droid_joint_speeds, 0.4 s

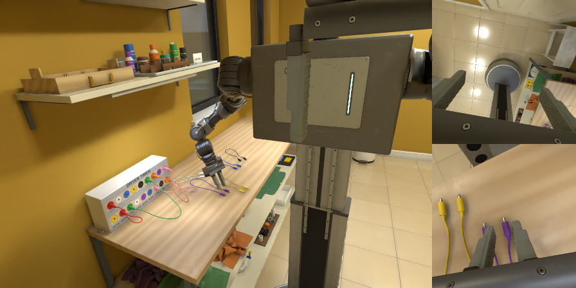R joints -66 24 41 89 -72 -5 -51, -104 -460 59, 8 43 -90, 99 -17 1, 27. L joints 138 -1 -133 66 -77 61 143, 574 128 642, 0 0 -100, 0 -100 0, 110. Torso joints 932. Base. Camera 792 119 717, -77 -51 -38, -52 85 -8

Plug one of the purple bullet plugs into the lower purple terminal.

[0.17, 0.06, -0.18, -0.27, 0.10, -0.05, -0.18, 0.76, 0.00, 0.00, -0.01, -0.01, 0.00, 0.00, 0.00, 0.00, 0.000, 0.000, 0.000, 0.000]
